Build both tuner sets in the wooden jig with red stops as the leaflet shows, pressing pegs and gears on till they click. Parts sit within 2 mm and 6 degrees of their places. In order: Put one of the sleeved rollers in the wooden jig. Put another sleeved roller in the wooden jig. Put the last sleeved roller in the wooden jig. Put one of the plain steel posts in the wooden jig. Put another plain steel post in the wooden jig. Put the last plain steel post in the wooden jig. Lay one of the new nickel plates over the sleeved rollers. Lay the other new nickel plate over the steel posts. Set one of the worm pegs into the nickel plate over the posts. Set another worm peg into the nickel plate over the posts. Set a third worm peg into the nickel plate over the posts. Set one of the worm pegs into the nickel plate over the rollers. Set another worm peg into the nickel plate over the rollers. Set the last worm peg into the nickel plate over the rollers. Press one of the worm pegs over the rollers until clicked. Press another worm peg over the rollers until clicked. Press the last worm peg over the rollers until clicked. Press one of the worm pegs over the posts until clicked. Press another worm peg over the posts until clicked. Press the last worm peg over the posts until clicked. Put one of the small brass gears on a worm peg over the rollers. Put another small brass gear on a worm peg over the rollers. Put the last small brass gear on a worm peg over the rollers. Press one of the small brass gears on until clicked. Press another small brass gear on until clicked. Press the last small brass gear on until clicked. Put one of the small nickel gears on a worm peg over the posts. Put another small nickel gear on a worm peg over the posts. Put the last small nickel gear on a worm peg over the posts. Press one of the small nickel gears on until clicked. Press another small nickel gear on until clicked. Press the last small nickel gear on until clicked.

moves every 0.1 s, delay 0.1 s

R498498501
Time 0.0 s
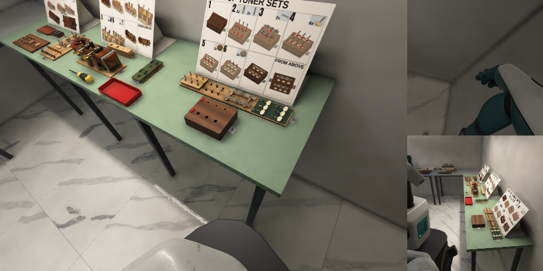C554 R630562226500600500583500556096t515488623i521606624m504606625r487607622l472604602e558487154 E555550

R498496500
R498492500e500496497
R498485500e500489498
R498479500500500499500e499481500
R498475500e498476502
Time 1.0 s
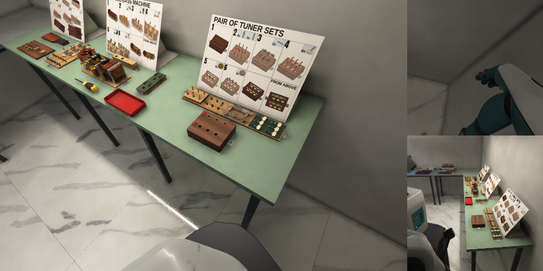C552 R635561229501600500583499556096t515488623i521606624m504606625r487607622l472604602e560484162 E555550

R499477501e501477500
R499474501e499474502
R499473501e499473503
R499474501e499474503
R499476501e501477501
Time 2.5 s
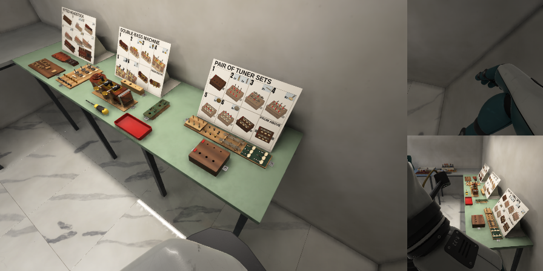C550 R643565234500600500583500555096t515488623i521606624m504606625r487607622l472604602e566484171 E555550

R499488501e506490493
hold
R499498501
hold
hold
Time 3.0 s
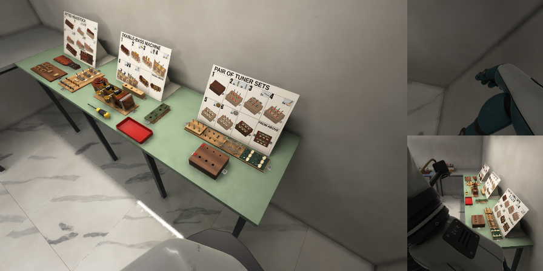C550 R643567234500600500583500556096t515488623i521606624m504606625r487607622l472604602e568484171 E555550

hold
hold
B500501501
B500506505
B499513510
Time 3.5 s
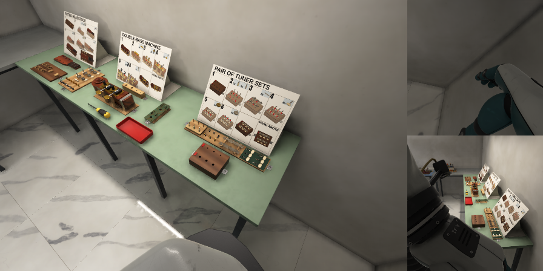C550 R643566234500600500583500556096t515488623i521606624m504606625r487607622l472604602e567484171 E555550

B498520516
B497527523
B497533528
B496540533
B495545538
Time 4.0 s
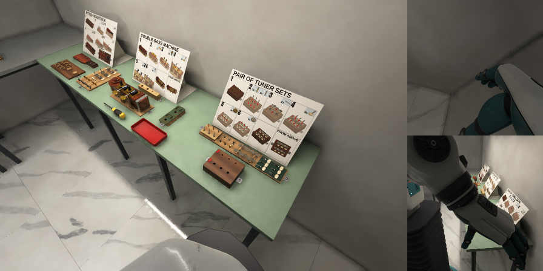C550 R642566235500600500583500556096t515488623i521606624m504606625r487607622l472604602e567484172 E555550

B495550542
B494555546
B493559549
B493562552
B493564554
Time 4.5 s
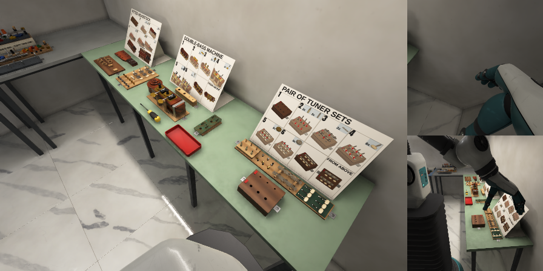C550 R642566235500600500583500556096t515488623i521606624m504606625r487607622l472604602e567484171 E555550

B492565555
B491566556
B492567556
B492566555
B492564554
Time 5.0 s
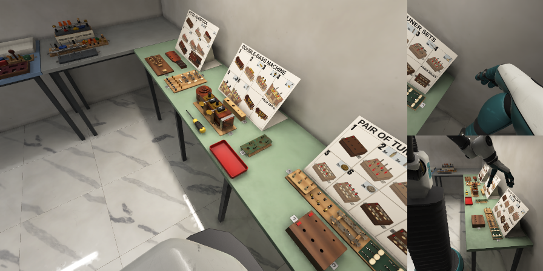C550 R643566234500600500583500556096t515488623i521606624m504606625r487607622l472604602e567484170 E555550

B493561551
B494558549
B494555546
B494550542
B495545538
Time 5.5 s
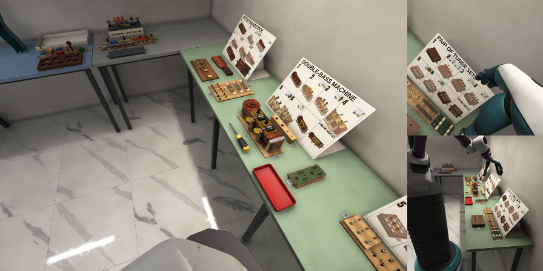C550 R643566234500600500583500556096t515488623i521606624m504606625r487607622l472604602e568485169 E555550

B496539532
B497532527
B497526522
B498519516
B499512510
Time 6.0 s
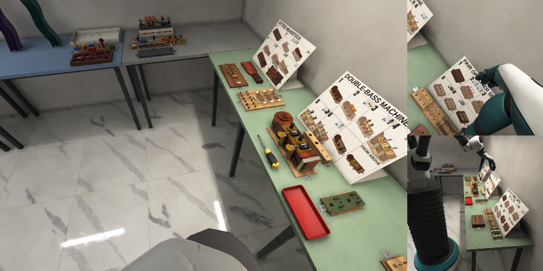C550 R643566233500600500583500556096t515488623i521606624m504606625r487607622l472604602e568485169 E555550

hold
hold
hold
E494500
E477501
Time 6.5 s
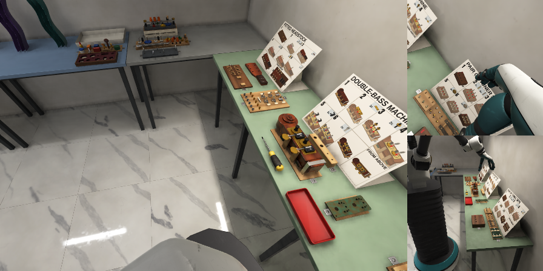C550 R643566235500600500583500556096t515488623i521606624m504606625r487607622l472604602e568485171 E555550

E449501
E418502
E389502
E365503
E346503
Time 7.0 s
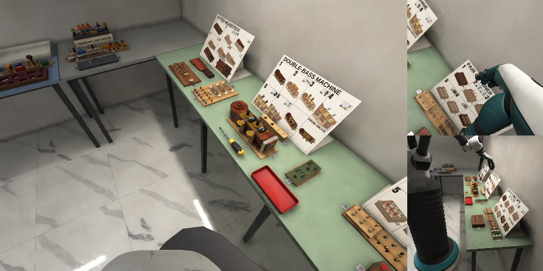C550 R622566305500600500545500589096t515488623i521606624m504606625r487607622l472604602e588484213 E526550

E336503
E334503
E341504
E356503
E378503
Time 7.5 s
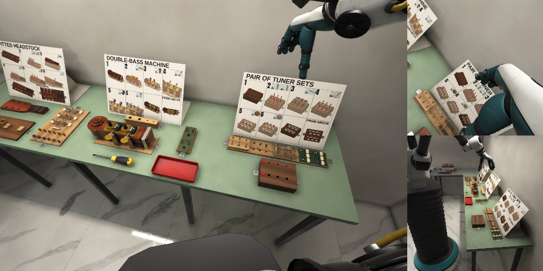C551 R535565371500600500470500595096t515488623i521606624m504606625r487607622l472604602e576484281 E482551

E406502
E439501
hold
hold
hold
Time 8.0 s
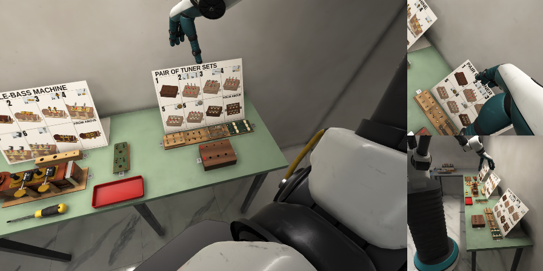C552 R487565375500600500440500580096t515488623i521606624m504606625r487607622l472604602e554483304 E462552

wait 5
R499499499
R500499500
R501500500500499500500
R502500501501498501500
R503501502501498501500
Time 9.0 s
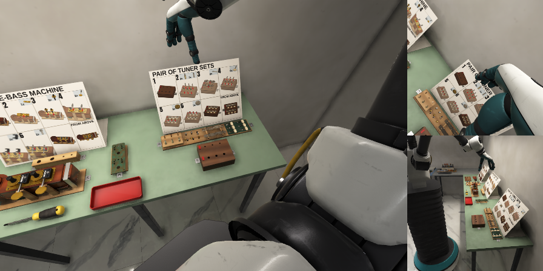C552 R487566376499600501439499579096t515488623i521606624m504606625r487607622l472604602e556485305 E462552

R504501502501497502500
R504502503501497502500
R504503503501497502500
R504504504502497502500
R504504504502496502500
